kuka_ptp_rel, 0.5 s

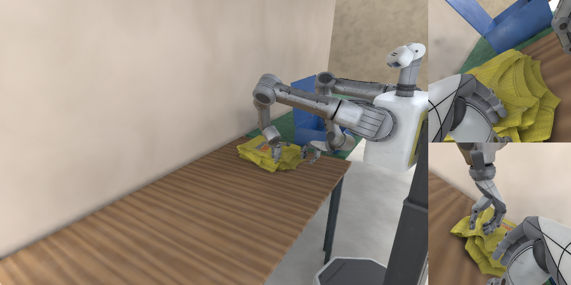R joints 104 7 -110 126 -139 103 -29, 433 27 92, 37 0 -93, 93 0 37, 29, tips 15 28 135, 25 73 136, 6 73 135, -12 74 131. L joints 101 46 -127 98 -126 -3 -129, 590 84 58, 6 -11 -99, -50 86 -12, 29, tips 15 -28 134, 25 -74 135, 6 -73 135, -12 -74 131. Torso joints 716. Base. Camera -309 1283 741, 72 -59 -36, -64 -77 -2

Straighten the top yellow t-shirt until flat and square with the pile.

R: GRIP(29.0)
L: PTP_REL {A1 0.34, A2 -1.02, A3 -0.24, A4 -0.80, A5 0.23, A6 -0.26, A7 0.61}
L: GRIP(17.0)
L: SET_thumb({thumb_x 1.2, thumb_y -6.4, thumb_z 0.2})
L: SET_index({index_x 0.0, index_y 8.3, index_z -0.2})
L: SET_middle({middle_x 0.1, middle_y 7.4, middle_z 0.3})
L: SET_ring({ring_x 0.0, ring_y 6.2, ring_z 0.0})
